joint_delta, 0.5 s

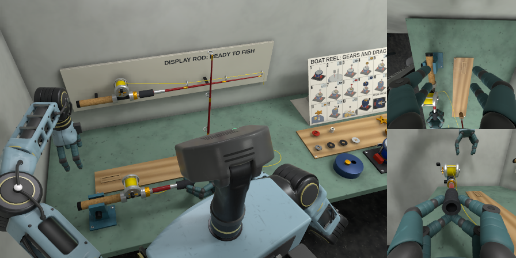R joints -24 32 0 116 120 -58 -2, 373 -114 85, 32 95 0, 95 -32 0, 20, tips 18 -18 130, 19 18 130, -19 5 126, -19 -5 126. L joints 121 27 -118 68 -61 89 16, 566 189 250, 0 1 -100, 95 -30 0, 75, tips 18 46 131, 19 -45 131, -19 -46 131, -19 46 131. Torso joints 716. Base. Camera -177 228 995, 60 -39 -70, -54 -84 0

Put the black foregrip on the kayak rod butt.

R509496487501490509505485t500520492i500469483m500484490r500516490 L500500500500500500500501t500500500i500499500m500499500r500500500 B500500500
